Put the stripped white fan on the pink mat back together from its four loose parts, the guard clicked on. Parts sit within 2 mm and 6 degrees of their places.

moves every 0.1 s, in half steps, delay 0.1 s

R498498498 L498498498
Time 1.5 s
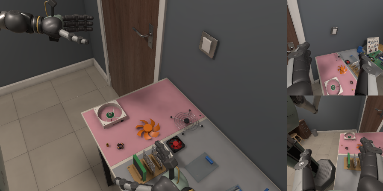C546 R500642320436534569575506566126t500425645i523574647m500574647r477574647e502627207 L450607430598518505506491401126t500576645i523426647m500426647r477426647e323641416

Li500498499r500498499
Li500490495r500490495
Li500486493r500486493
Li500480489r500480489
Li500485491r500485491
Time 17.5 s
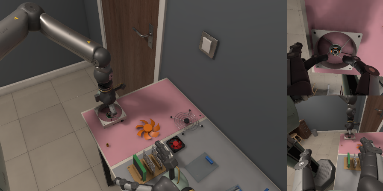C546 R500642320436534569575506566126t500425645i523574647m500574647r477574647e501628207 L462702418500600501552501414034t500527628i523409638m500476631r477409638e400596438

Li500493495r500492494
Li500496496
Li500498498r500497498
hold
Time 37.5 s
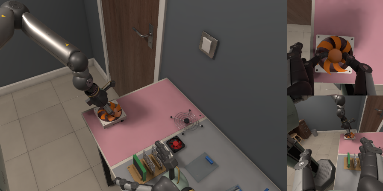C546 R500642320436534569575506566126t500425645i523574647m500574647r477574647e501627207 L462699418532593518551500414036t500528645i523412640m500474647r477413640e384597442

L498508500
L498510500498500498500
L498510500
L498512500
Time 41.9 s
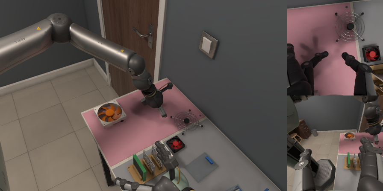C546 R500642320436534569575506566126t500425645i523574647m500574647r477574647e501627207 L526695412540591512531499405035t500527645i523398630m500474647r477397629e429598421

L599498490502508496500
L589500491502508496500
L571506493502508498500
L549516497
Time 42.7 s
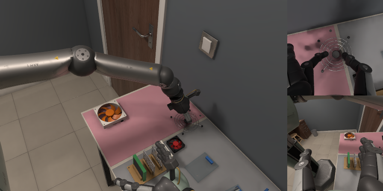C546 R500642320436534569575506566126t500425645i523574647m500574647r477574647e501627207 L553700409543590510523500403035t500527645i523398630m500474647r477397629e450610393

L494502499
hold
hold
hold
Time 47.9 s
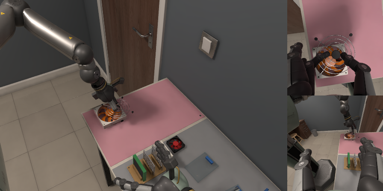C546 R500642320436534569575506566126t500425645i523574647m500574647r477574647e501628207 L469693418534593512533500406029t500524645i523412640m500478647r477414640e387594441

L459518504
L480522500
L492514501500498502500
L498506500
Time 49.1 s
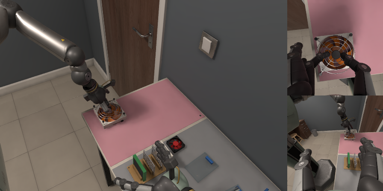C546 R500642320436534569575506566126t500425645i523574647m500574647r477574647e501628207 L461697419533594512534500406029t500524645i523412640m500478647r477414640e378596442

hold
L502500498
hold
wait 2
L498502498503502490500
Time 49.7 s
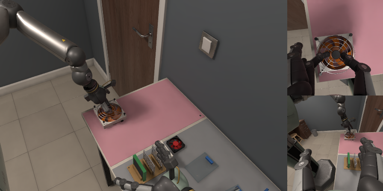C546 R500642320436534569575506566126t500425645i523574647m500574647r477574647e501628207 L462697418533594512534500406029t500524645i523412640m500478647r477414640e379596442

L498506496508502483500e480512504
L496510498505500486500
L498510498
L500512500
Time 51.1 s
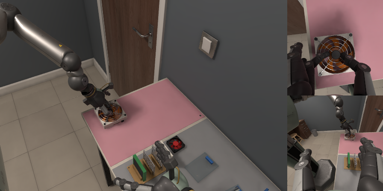C546 R500642320436534569575506566126t500425645i523574647m500574647r477574647e501627207 L462701418541590514534500406029t500524645i523412640m500478647r477414640e376599442

L496526502
L496532502
L496536502
L496536502
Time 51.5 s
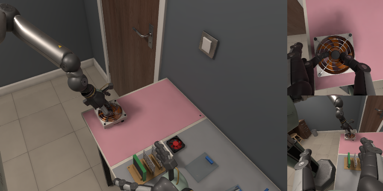C546 R500642319436534569575506566126t500425645i523574647m500574647r477574647e502627207 L462701418542590514534499406029t500523644i523412640m500476646r477414640e375600442

L496536504
L496536504500500504500
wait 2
L496528504
L496520504
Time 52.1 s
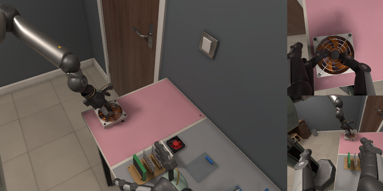C546 R500642319437534569575506566126t500425645i523574647m500574647r477574647e502627207 L462701417543589515533500406029t500522644i523412640m500475646r477414640e375600442

L496512504
L496504502
L496498502
L498494500
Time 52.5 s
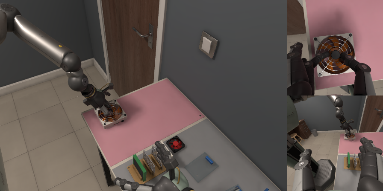C546 R500642320436534569575506566126t500425645i523574647m500574647r477574647e502627207 L462701418541590514533500406029t500524644i523412640m500477646r477414640e375600442

hold
Lt500496499m500506498r500499500
Lr500498500
Li500499500
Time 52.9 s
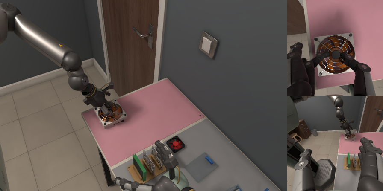C546 R500642320436534569575506566126t500425645i523574647m500574647r477574647e501627207 L462701418541590514534500406029t500524645i523412640m500478647r477414640e375600442

Lm500507498
hold
Li500499499r500499499
Lt500495499i500498498
Li500499499r500500499
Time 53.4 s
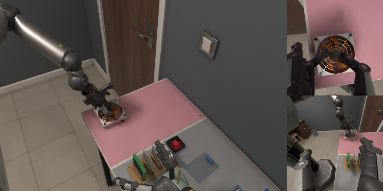C546 R500642320436534569575506566126t500425645i523574647m500574647r477574647e501627207 L462701418541590514534500406029t500524645i523411640m500478647r477412640e375600442

Li500501501r500502501
L498500500i500503502
hold
Li500501500
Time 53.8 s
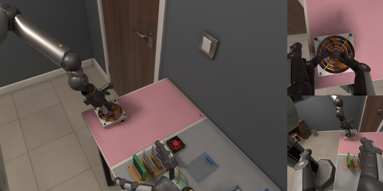C546 R500642320436534569575506566126t500425645i523574647m500574647r477574647e501627207 L462701418541590514534500406029t500524645i523411640m500478647r477413640e375600442

hold
Li500501500
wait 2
Lt500496499i500498499r500499499
Lt500499499i500492495m500503499r500493495
Lt500502500i500488492m500498500r500487491
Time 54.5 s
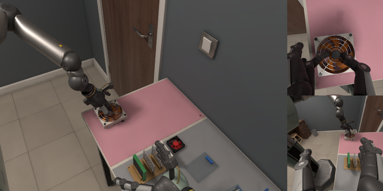C546 R500642320436534569575506566126t500425645i523574647m500574647r477574647e501627207 L462701418541590514534500406029t500524645i523413640m500478647r477413640e375600442

Lt500503500i500488491m500497500r500486490
Lt500503500i500490493m500496500r500490492
Li500494495m500498500
hold
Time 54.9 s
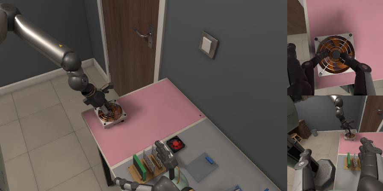C546 R500642320436534569575506566126t500425645i523574647m500574647r477574647e501627207 L462701418541590514534500406034t500526645i523400631m500475647r477399630e375600442

hold
L498494498i500499499
L496484498
L496468500
L496456500
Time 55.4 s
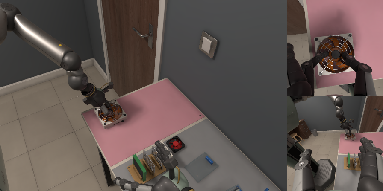C546 R500642320436534569575506566126t500425645i523574647m500574647r477574647e501627207 L462699418541590514534500406035t500527645i523398629m500475647r477398629e375599442

L490448497e490476499
L481446492e482474498
L467444489e470476497
L451440483
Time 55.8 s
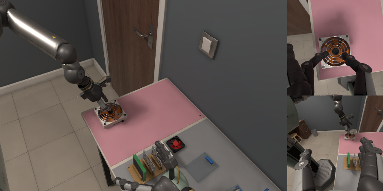C546 R500642320436534569575506566126t500425645i523574647m500574647r477574647e501627207 L460689417541590514533500406035t500527645i523398629m500475647r477398629e371595442

L444444480
L448450481
L457460486
L473472491
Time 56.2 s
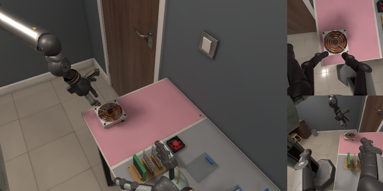C546 R500642320436534569575506566126t500425645i523574647m500574647r477574647e501628207 L449677413541590515534500406035t500527645i523398629m500475647r477398629e360592441

L484484494
L492494497
hold
hold
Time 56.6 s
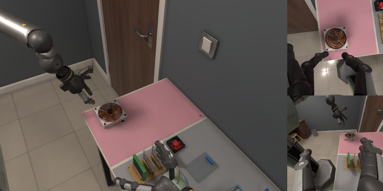C546 R500642320436534569575506566126t500425645i523574647m500574647r477574647e502628207 L445673412541590515534500406035t500527645i523398629m500475647r477398629e356592440

hold
hold
hold
hold
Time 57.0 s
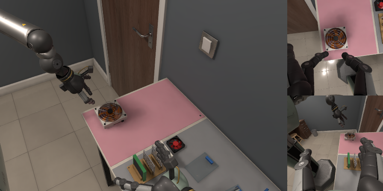C546 R500642320436534569575506566126t500425645i523574647m500574647r477574647e502628207 L445673412541590515534500406035t500527645i523398629m500475647r477398629e356592440

hold
hold
hold
hold
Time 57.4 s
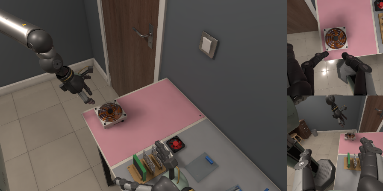C546 R500642320436534569575506566126t500425645i523574647m500574647r477574647e502628207 L445673412541590515534500406035t500527645i523398629m500475647r477398629e356592440

done
